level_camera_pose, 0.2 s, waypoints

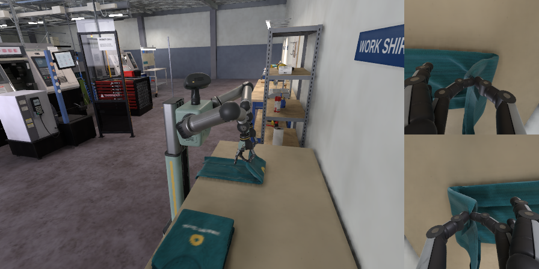R 270 671 1227, 14 99 -4, -94 15 30, 0, tips 0 -13 143, 23 78 145, 0 4 141, -23 78 145. L 336 673 1434, 13 99 -4, 95 -14 -29, 0, tips 0 12 144, 23 -78 145, 0 -1 141, -23 -86 142. Base. Camera 822, -1 36 93, 100 3 0
R568668557514599496406515530000t500500500i500500500m500500500r500500500 L584668608513599496595486471000t500500500i500500500m500500500r500500500 B500500500

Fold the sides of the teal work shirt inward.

R571668556514599496406515530000t500527485m500469479 L587668607513599496595486471000t500472483i500500499m500530479 B488500500
